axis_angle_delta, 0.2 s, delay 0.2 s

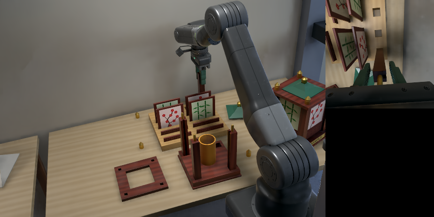R 715 -33 164, 0 0 -100, 100 -5 0, 44. Camera -479 452 899, 80 -20 -56, -31 -95 -10

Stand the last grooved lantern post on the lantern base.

position: 0.0 0.0 0.0; gripper: 0.0
